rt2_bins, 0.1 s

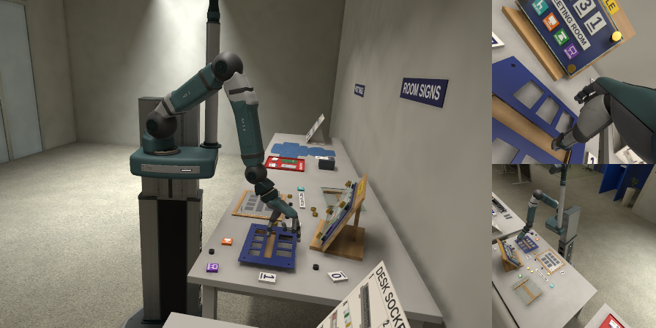R 270 455 68, 14 -4 -99, 26 97 0, 60, tips 15 -5 124, 15 98 126, 6 43 74. Base. Camera 1258 278 606, -96 3 -28, 2 100 5

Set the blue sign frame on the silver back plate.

0 123 130 124 128 128 131 96 128 128 128 128 128 128 128 128 128 128 128 128
